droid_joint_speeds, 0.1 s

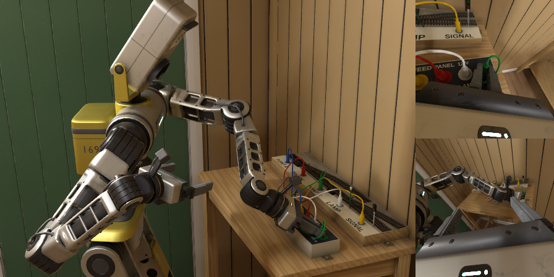R joints -40 31 77 141 -42 80 -37, 223 -280 280, 55 82 -18, 81 -57 -14, 110. L joints 87 -18 -118 66 -143 71 109, 552 -142 60, 83 1 -55, 1 -100 0, 11. Torso joints 431. Base. Camera 392 -1588 872, -9 93 -35, 100 8 -3

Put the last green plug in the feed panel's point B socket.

[0.00, 0.00, 0.00, 0.00, 0.00, 0.00, 0.00, 0.00, 0.00, 0.00, 0.00, 0.00, 0.00, 0.00, 0.00, 0.80, 0.000, 0.000, 0.000, 0.00]
